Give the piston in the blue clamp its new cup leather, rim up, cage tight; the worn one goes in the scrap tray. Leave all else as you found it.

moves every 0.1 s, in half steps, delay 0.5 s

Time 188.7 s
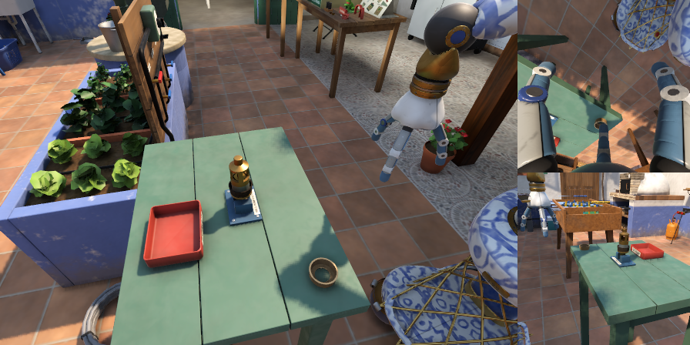C542 R576595368501600500533500406142t500418647i571541647m429541647e651509348

hold
B502498499
B508491498
B515482496
B523474493
B529466491
B534460490
B538456488
B541452487
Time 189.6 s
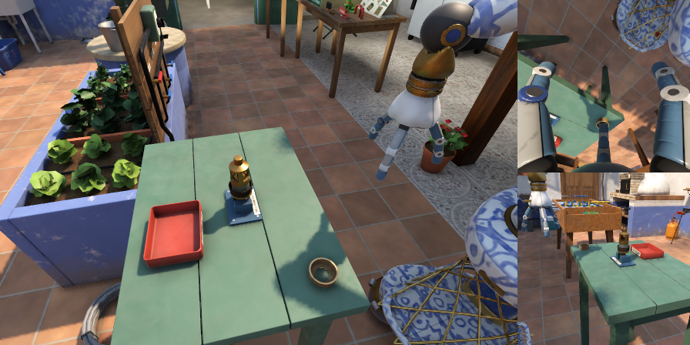C542 R573595370500600500533500405142t500418647i571541647m429541647e649509350

B543450487
B543450487
B542452487
B539455488
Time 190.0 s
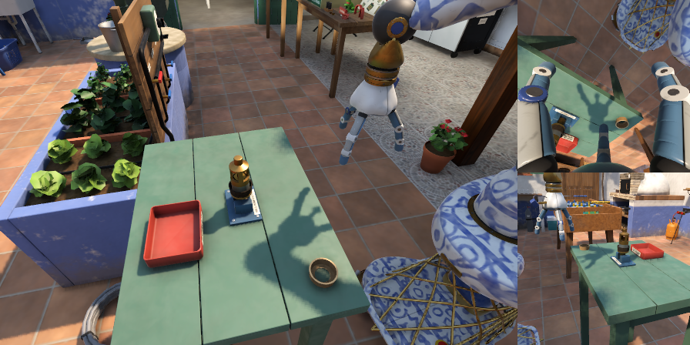C542 R556595383500600500530500405142t500418647i571541647m429541647e633509360

B534461490
B528467492
B521475494
B514484496
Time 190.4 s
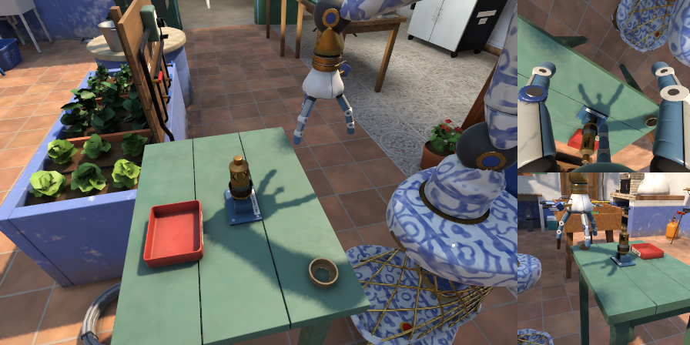C542 R530595404501600500526500403142t500418647i571541647m429541647e604509380

hold
hold
hold
hold
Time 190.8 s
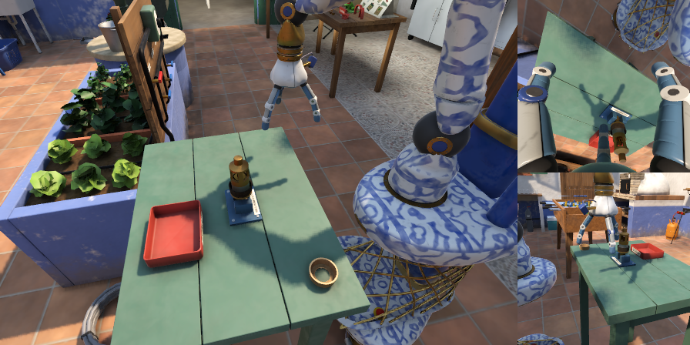C542 R515595418501600500523500403142t500418647i571541647m429541647e588509391

hold
hold
hold
R493496487500528500500t500502500i498499500m502499500
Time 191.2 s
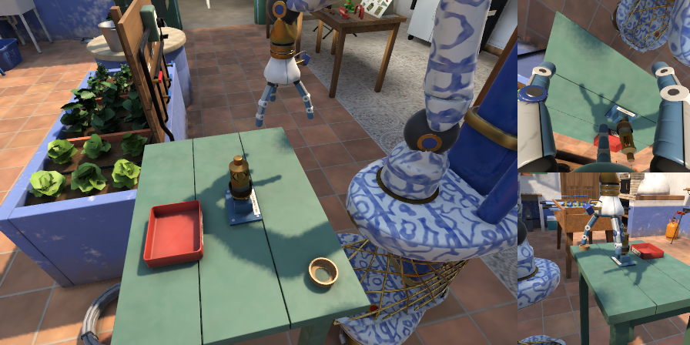C542 R514595419500600500523500403142t500418647i571541647m429541647e586509392

R486490473499560502500t500508500i493496500m507496500
R481486464499584502500t500512500i490494500m510494500
R479486460500598500500t500511500i491495500m509495500
R480486458498604499500t500508500i491495500m509495500
R479486460498606499500t500506500i491495500m509495500
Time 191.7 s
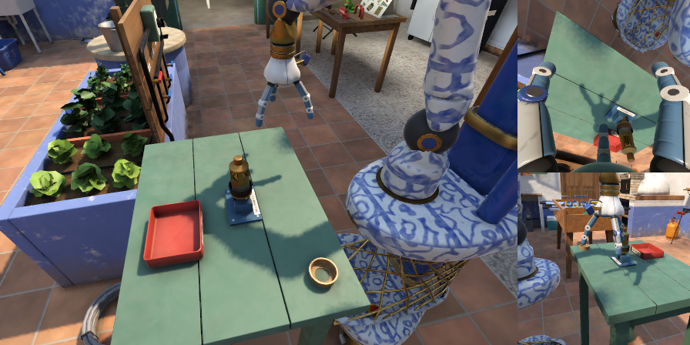C542 R514595419501600500521500402142t500418647i571541647m429541647e586509392

R480488461498608499500t500505500i491495500m509495500
R481488464499608502500t500505500i491495500m509495500
R481488464499608502500t500507500i491495500m509494500
R481488464499606502500t500507500i491494500m509494500
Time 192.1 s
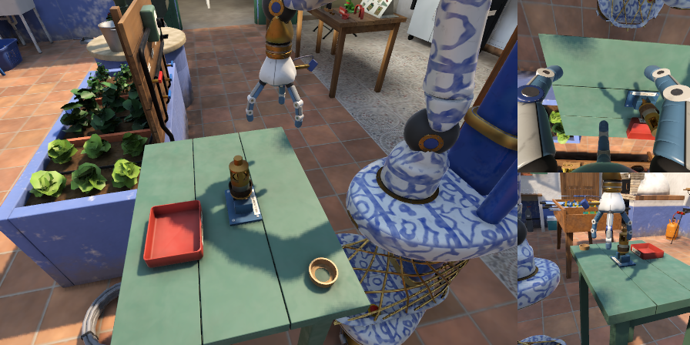C542 R510592412500600500466500406125t500429647i561535647m439535647e586509391

R482490465498606499500t500508500i491494500m509494500
R482490465498608499500t500508500i490494500m510495500
R482490465499606502500t500508500i490494500m510495500
R482490465499606502500t500508500i495498500m505498500
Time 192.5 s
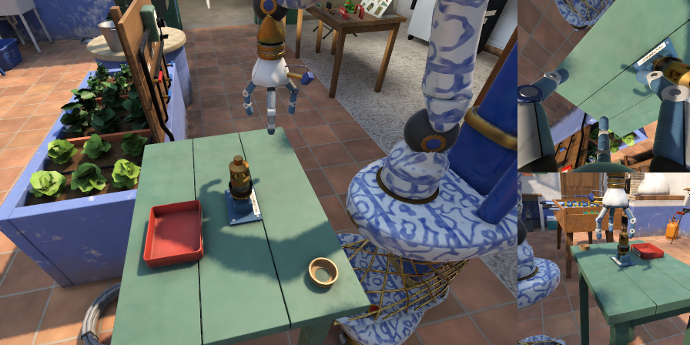C542 R505589403500600500405500469102t500437647i550529647m450529647e583509390

R484490466497608500500t500509500i495498500m505497500
R481490466498606499500t500511500
R481490464500606500500t500507499i489493497m511493497
R482490462500608500500t500502499i499499499m501499499
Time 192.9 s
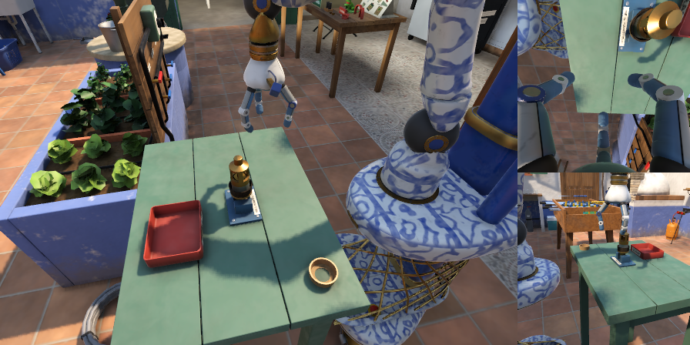C542 R501587395500600500411500546079t500447647i539522647m461522647e580510389

R482492465499606502500t500504499i497498499m503498499
R481494464499606502500t500502500i504503501m496503501
R480492461500608500500i503502501m497502501
R480494458498608499500
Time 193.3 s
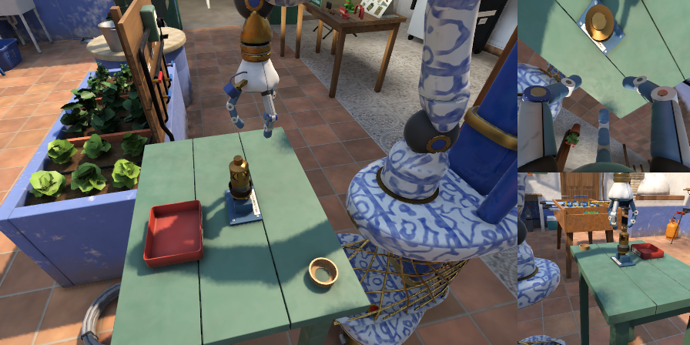C542 R497585387501600500472500596063t500459647i533520647m467519647e577511388

R477498458497606500500e476508491
R479502460500600500500e477510484
R486506470500572500500e486508457
R491508482500542500500e496508435
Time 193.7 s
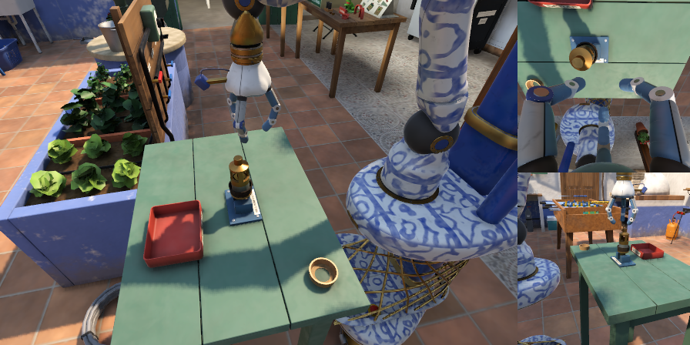C542 R493583379500600500550500587056t500462646i531518646m469518646e573512385

R496506489500528500500e501510429
R496508492500526500500e500516428
R497506495502520501500e499516440
R497500497502510501500
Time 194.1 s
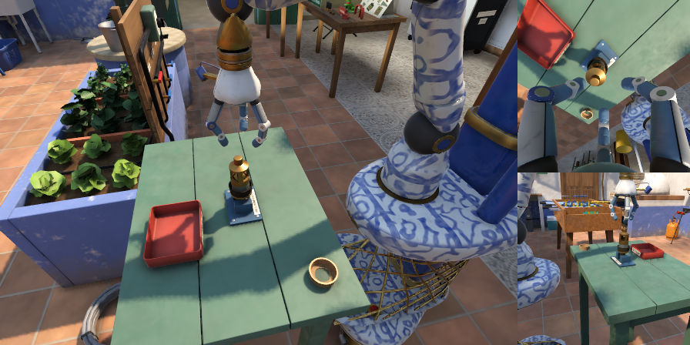C542 R488583371501600500596500529059t500462646i533519647m468519647e568514380

hold
R500500503
hold
R500506500
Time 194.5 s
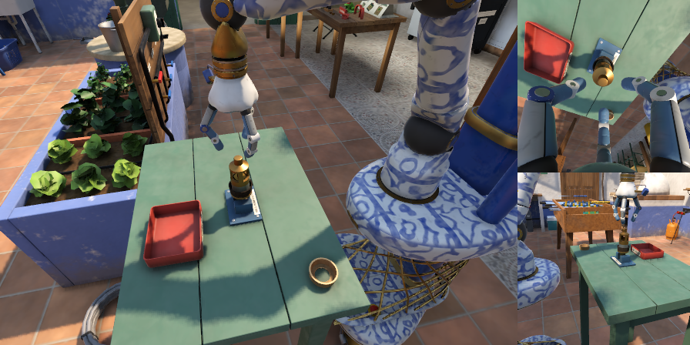C542 R487585368501600499600499510059t500462646i533519647m468519647e568516368

R500522503
R500544503500502500500
R500568503
R500580503
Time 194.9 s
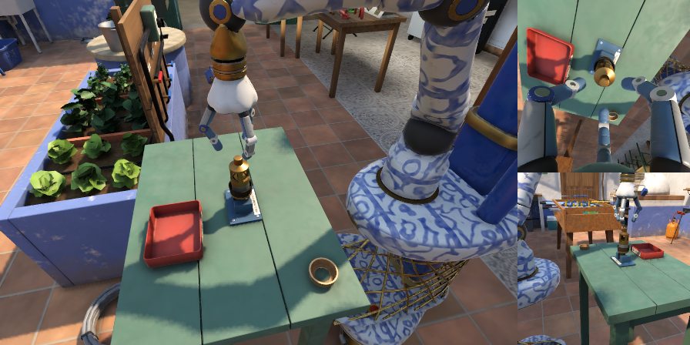C542 R487585368500600500600500505059t500462646i533519647m468519647e568517364

R500574503
R500556503
R502540501
R500526500
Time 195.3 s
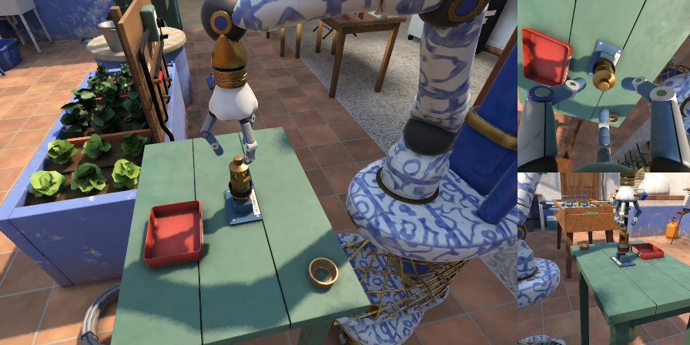C542 R487590368500600500600500505059t500462646i533519647m467519647e567518364

R500510500
hold
hold
hold
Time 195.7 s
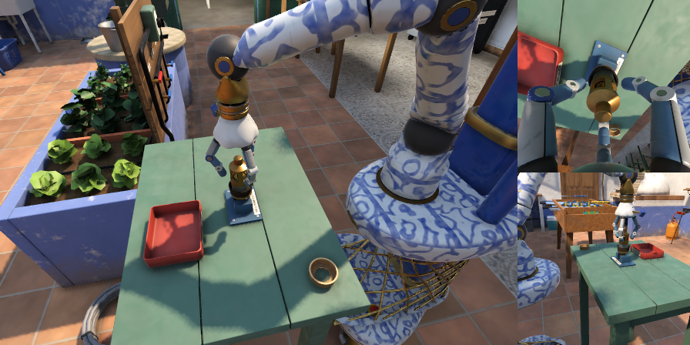C542 R487605369500600500600500504059t500462646i533519647m467519647e564520361

hold
Rt500501500i499499500m502499500
Rt500507500i494496500m506496500
Rt500511500i490494500m510494500
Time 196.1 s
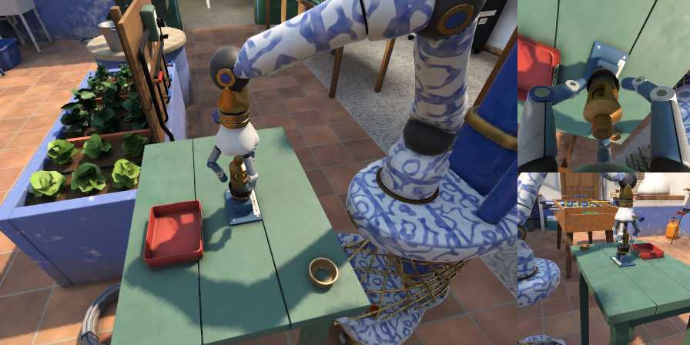C542 R487609369500600500600500504059t500462646i533519647m467519647e564520361

Rt500511500i489494500m511494500
Rt500511500i490494500m510495500
Rt500505498i494496497m507496497
Rt500515493i481489489m520488489
Rt500525486i470482479m531482478
R500500500500498500500t500523489i473484483m528484482
R500498500500476500500t500521490i475485485m526485484
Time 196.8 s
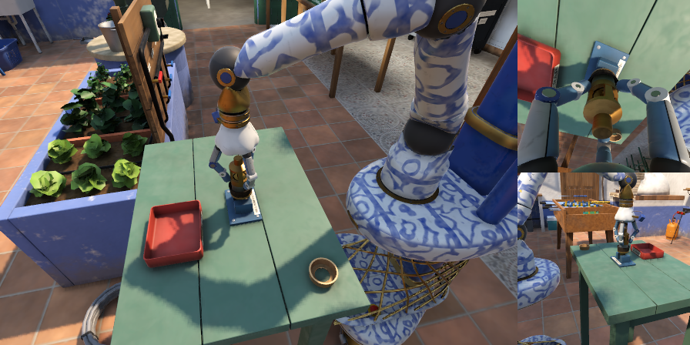C542 R487608369500600500600500504041t500471647i524514647m476514647e564520361

R500498500500446500500t500523489i472484483m529483482
R500498500500420500500t500526487i469482480m531482479
R500498500502404501500
R500498500502398501500
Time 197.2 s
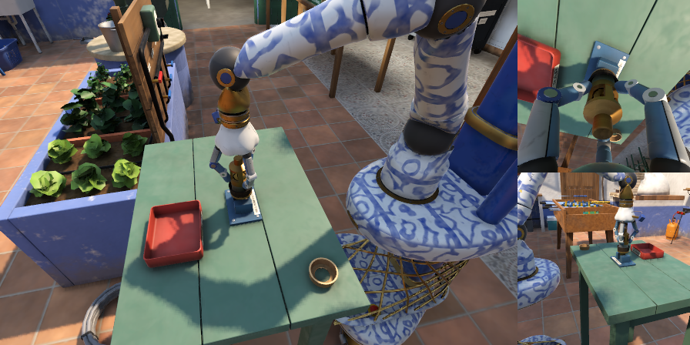C542 R487609369500600500600500505037t500473646i523513646m477513646e564520361

R500498500500394500500m531481479
R500498500500394500500
R500498500500394500500
R500496500500394500500
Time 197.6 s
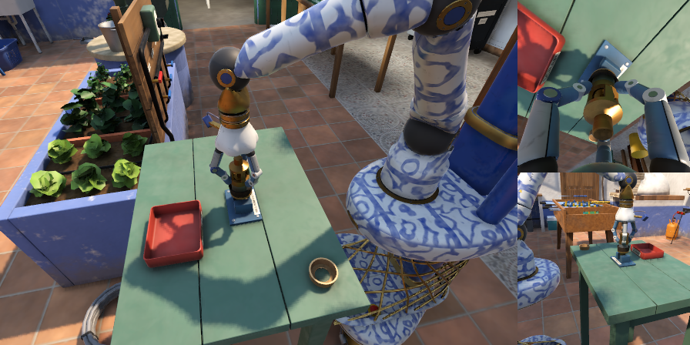C542 R487609369500600500588500548037t500473646i522513646m477513646e564519364

R500496500500394500500
R500498500500392500500
R500498500500394500500
R500496500500396500500
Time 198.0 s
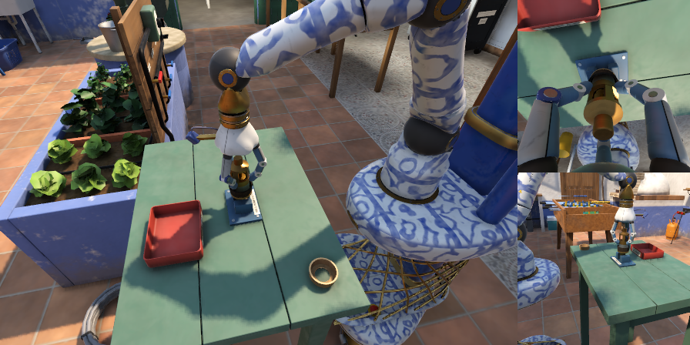C542 R487609369500600500537500593037t500473646i522513646m477513646e563518368

R501496498500394500500
R503498500500394500500
R502498501500394500500
R502496501500394500500
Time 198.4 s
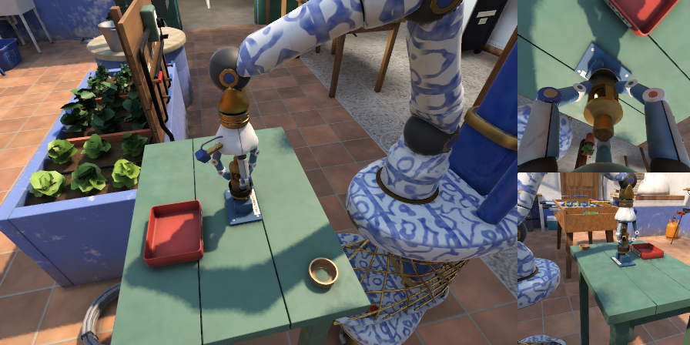C542 R487609369500600500459500591037t500473646i522513646m477513646e563518372

R502496501500394500500
R502496501500394500500
R502496501500394500500
R502496501500394500500i470480480
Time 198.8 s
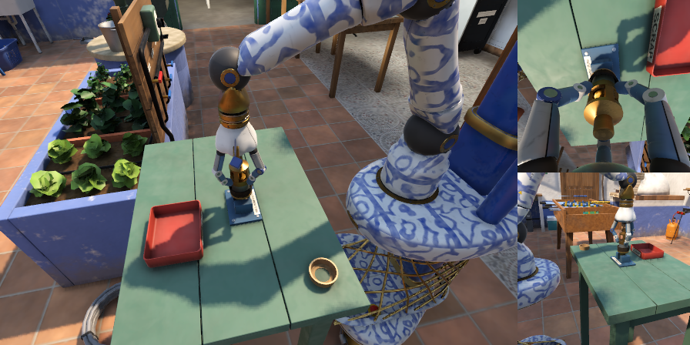C542 R487609369500600500406500535037t500473645i522514646m477513646e563517375

R502496501500394500500
R502496501500394500500
R502496501502394501500
R502496501502396501500e501498506
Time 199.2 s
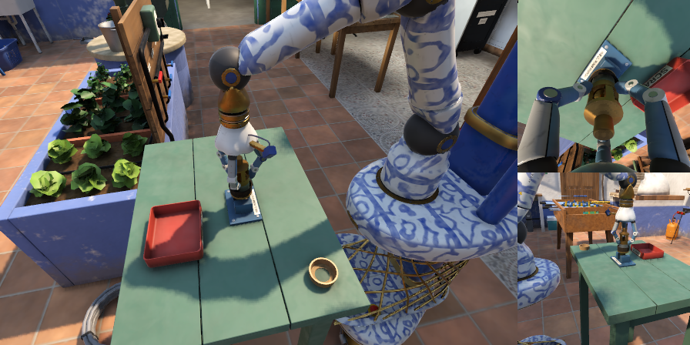C542 R487609369500600500414500449037t500473645i522514646m477513646e562517379

R502496501500396500500
R500496500500394500500
R499496502500392500500
R499496502499394502500
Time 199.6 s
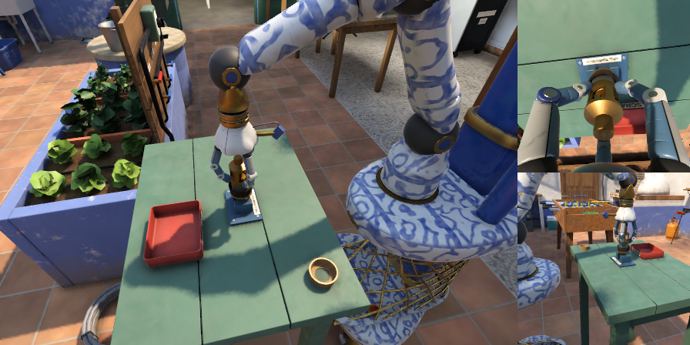C542 R487609369500600500477500403037t500473645i523513646m477513646e562517382

R500496500499394502500
R500496500500394503500
R500496500502396501500
R500496500500416500500
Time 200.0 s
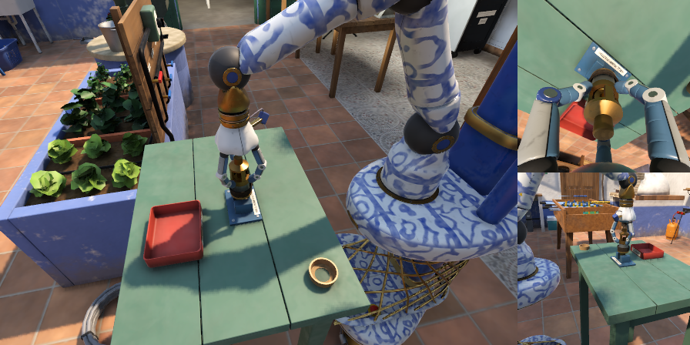C542 R487608369500600500553500415037t500473645i523513646m477513646e561517384

R500498500500440500500
R500498500500454500500e491508546
R500496500499466502500e487512567
R499494502
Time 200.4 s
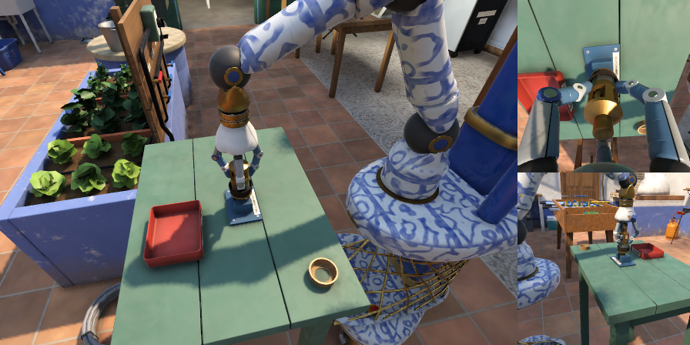C542 R487608369500600500595500469037t500473645i523513646m477513646e561517386

hold
R500496500500500500500
hold
Rt500515494i482489491m518488491
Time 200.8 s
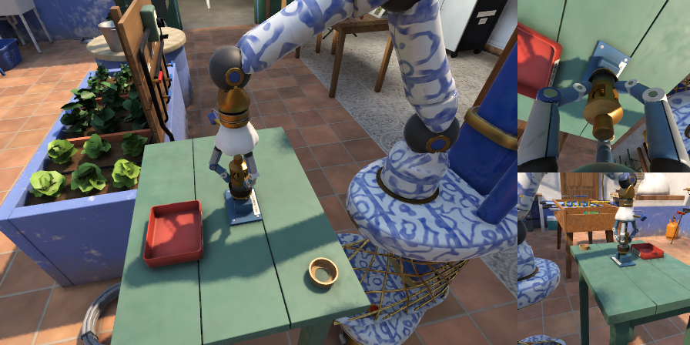C542 R487609369500600501598499520037t500473645i523513646m478513646e559518391

R500494500t500501500i498499500m502499500
Rt500499500i501500500m499500500
Rt500499500i501501500m499501500
R500498500500516500500t500499499i501501499m499500499
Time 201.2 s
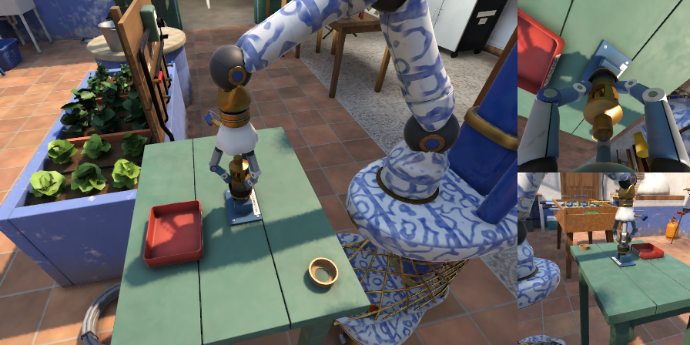C542 R487609369500600500596500527037t500473646i523513646m477513646e559519396

R500500500500548500500t500498499i501501499m499501499
R500500500498580499500t500496499i503501499m497501499
R500500500498602499500t500497500i502501500
R500500500500614500500t500499500
R500500500500618500500t500500501i502501501m498501501
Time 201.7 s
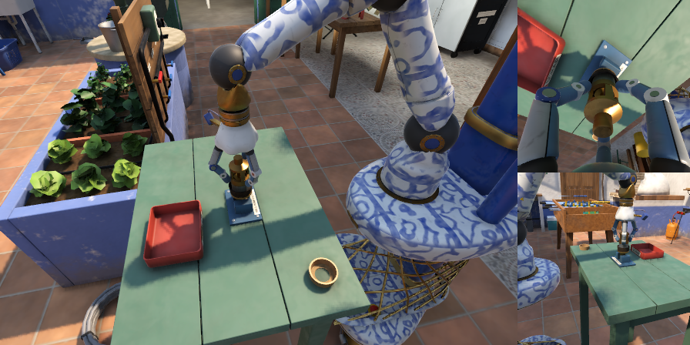C542 R487608369500600500597500525042t500471646i525514646m475515647e559519396

R500500500498618499500t500499501i502502501m498501501
R500500500500618497500
R500500500500618497500
R500500500500618500500t500499500i501500500
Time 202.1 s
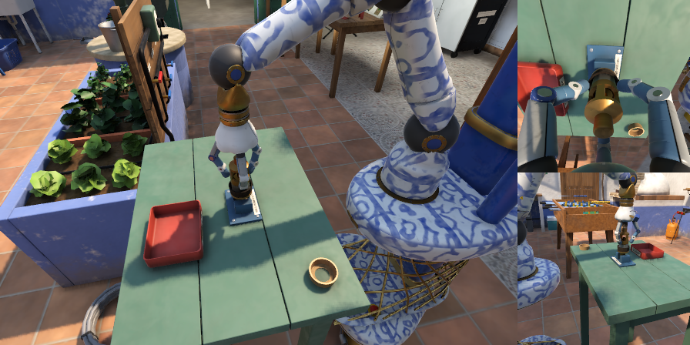C542 R487608369500600500588500453048t500467645i527515646m472516646e560518392

R500498500500618500500i501500500
R500498500498618499500
R500500500498618499500
R500500500501618498500
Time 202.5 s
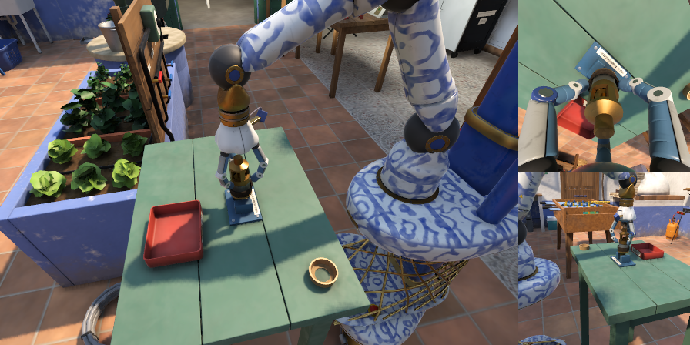C542 R487608369500600500519500402051t500467646i529517647m471517647e560517388

R500500500501618498500
R500500500500618500500
R502500501500618500500
R502500501498620499500
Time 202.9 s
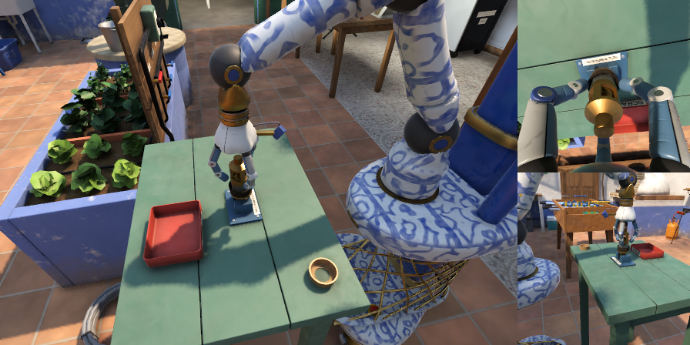C542 R487608369500600499435499424052t500466646i530517647m471517647e561517385

R500500500498618499500
R500500500500618500500
R500500500500618500500
R500498500500618500500
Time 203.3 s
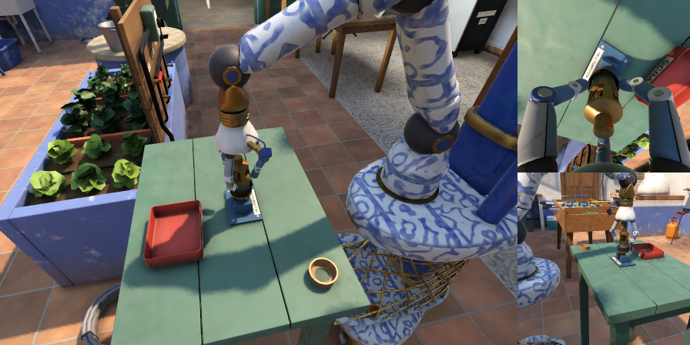C542 R487608369500600500400500502052t500466646i530517647m471517647e562517381

R499498502500618500500
R500500500500618500500
R500500500500618500500e502500491
R500500500500620500500
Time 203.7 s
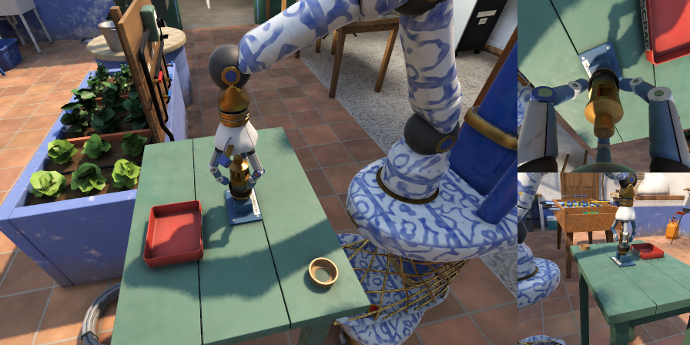C542 R487608369500600500439500579052t500466646i530517647m471517647e562517378

R500500500500620500500
R500500500500620500500
R500498500500604500500
R502498501500576500500
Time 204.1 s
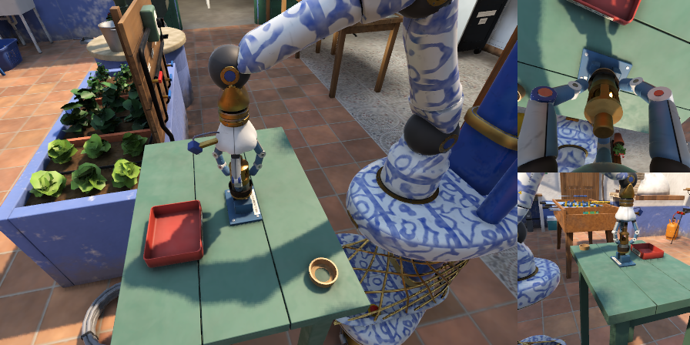C542 R487608369500600500512500599052t500466646i530517647m471517647e562517376

R500500500500554500500
R500500500500544500500
R500502500501542498500e502508463
R502502501501540498500e503518433
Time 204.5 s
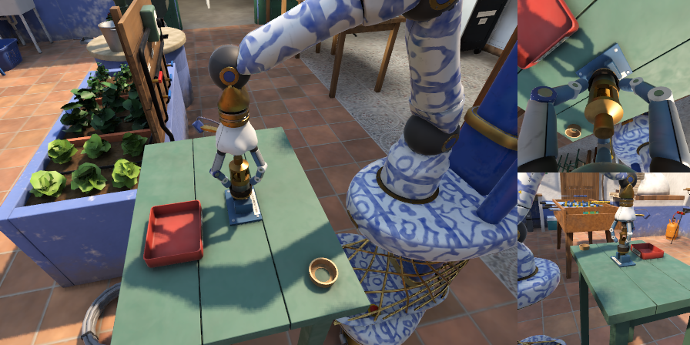C542 R487608369500600500584500554052t500466646i530517647m471517647e563517373

R500498497500524500500e503514448
hold
hold
hold
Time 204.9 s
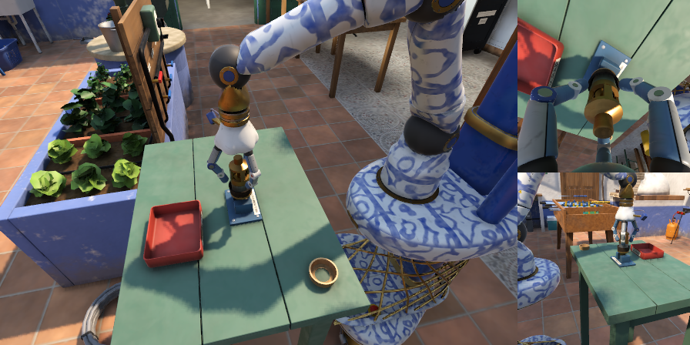C542 R487608369500600500599500510052t500466646i530517647m471517647e563518368

Rt500502500i497498500m503499500
Rt500508500i496498500m504498500
Rt500509500i496498500m504498500
Rt500504500i495498500m504497500
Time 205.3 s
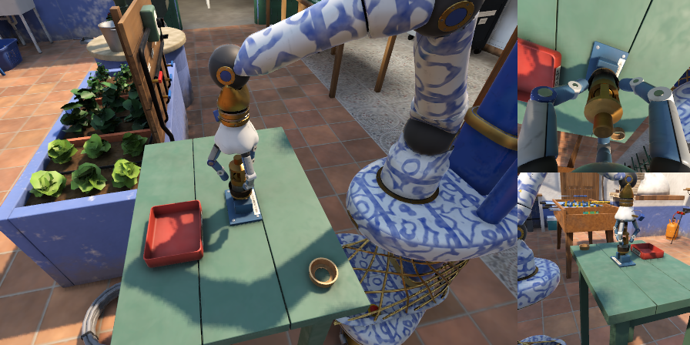C542 R487608369500600500600500500052t500466646i530517647m471517647e564520362

Rt500498500i496497500m504498500
Rt500506498i493496497m507496497
Rt500518493i481489490m520489490
Rt500528487i470483481m530483481
R500498500500494500500t500528486i468482480m531482480
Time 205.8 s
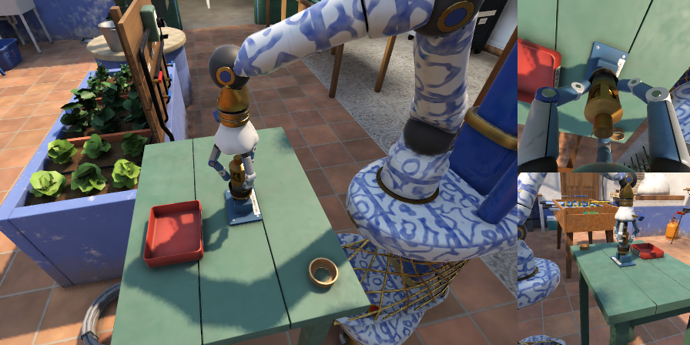C542 R487608369500600500600500500044t500471646i527515647m474515647e564520362

R500498500500466500500t500527487i469482481m530482481
R502498501500436500500t500526488
R500498500500414500500i471482482
R500498500500402500500
R500498500500396500500
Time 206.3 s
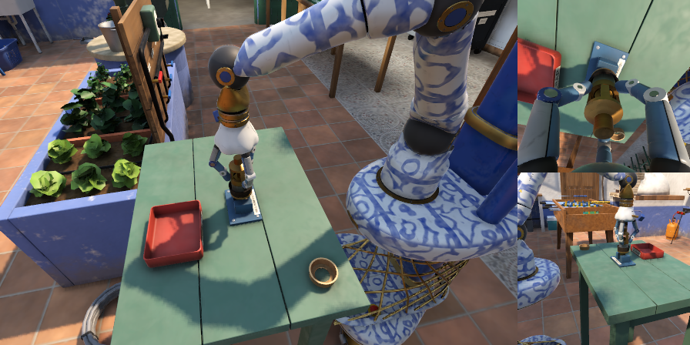C542 R487608369500600500600500500038t500473646i524513646m477514646e564520362

R502498501500394500500
R502498501500392500500t500525488i473481482m530483482
R502498501500392500500
R502498501500394500500
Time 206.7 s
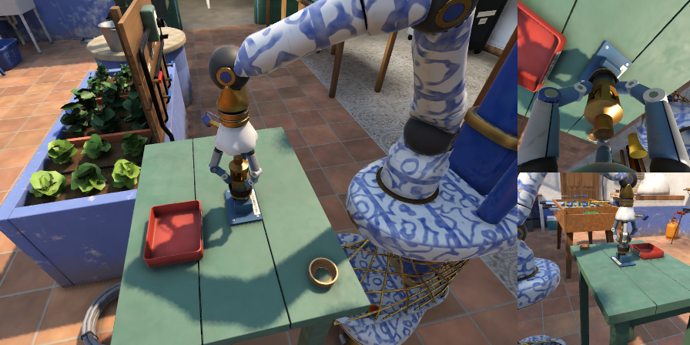C542 R487608369500600500587500550037t500474646i522514646m476513645e563519365

R502498501500394500500
R500498500500394500500
R500498500500394500500
R502498501500394500500
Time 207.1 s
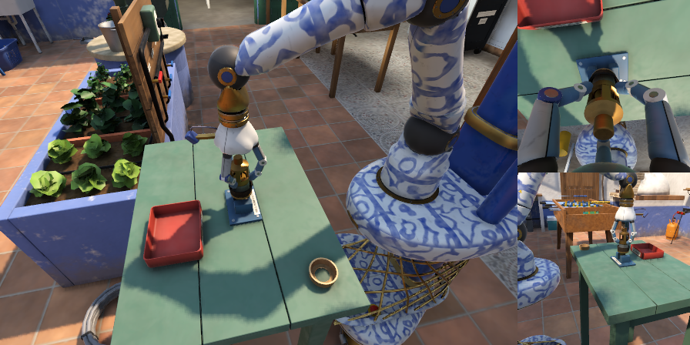C542 R487608369500600500525500597037t500474646i523514646m476513645e563518370

R502498501500394500500
R500498500500394500500
R500498500500392500500
R500498500499394502500
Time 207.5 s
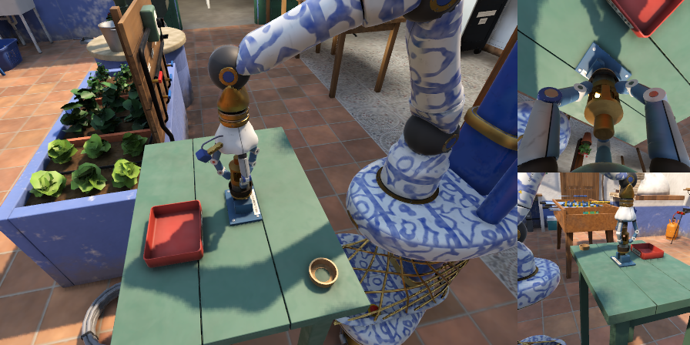C542 R487608369500600500448500585037t500474646i523514646m476513645e563517373

R499498502499392502500i473481483
R499498502500392500500
R500498500502394501500
R500498500500392500500
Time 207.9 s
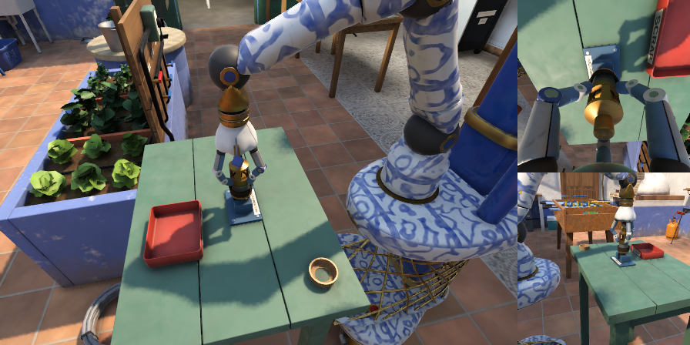C542 R487608369500600500402500522037t500474646i523514646m476513645e562517377

R500498500500392500500
R500498500500392500500
R500498500499394502500
R500498500500394500500
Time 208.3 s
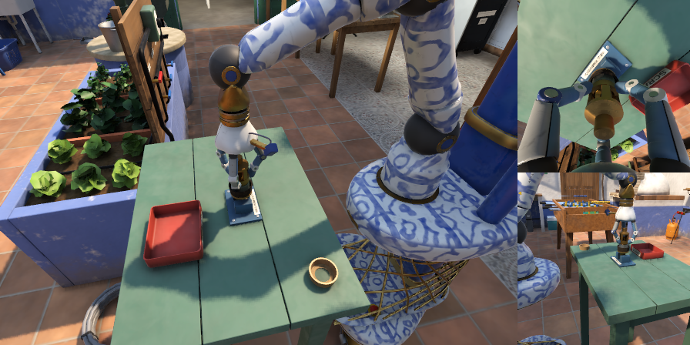C542 R487608369500600500411500454037t500474646i523514646m476513645e562517379

R500498500500394500500
R500498500500392500500
R500498500499394502500i474480483m529483483
R500498500499394502500
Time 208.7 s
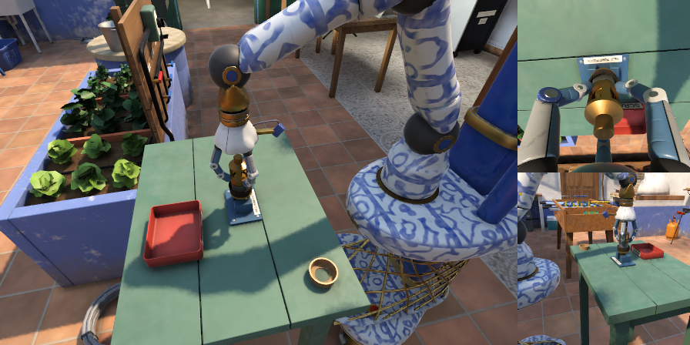C542 R487608369500600500482500402037t500474646i523514646m476513645e562517383

R500498500502394501500
R500498500502394501500e501500506
R500498500500398500500
R500498500500422500500
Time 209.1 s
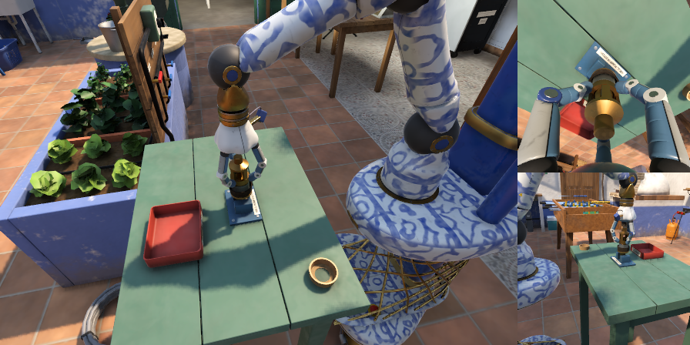C542 R487608369500600500558500418037t500474646i523514646m476513645e561517386

R500498500500444500500e496504527
R502498501500454500500e488512560
R500498500497472500500e489512555
R500496500
